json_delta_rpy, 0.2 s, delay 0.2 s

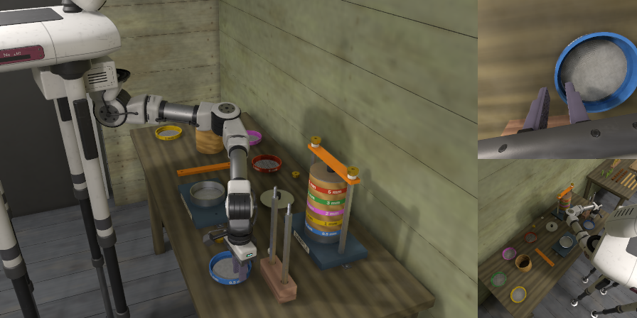R 385 -534 804, 0 -1 -100, 8 100 -1, 24. Base. Camera -88 -1309 1673, 45 75 -49, 85 -52 0

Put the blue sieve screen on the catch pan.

{"arm": {"position": {"x": -0.1, "y": -0.1, "z": -6.8}}}
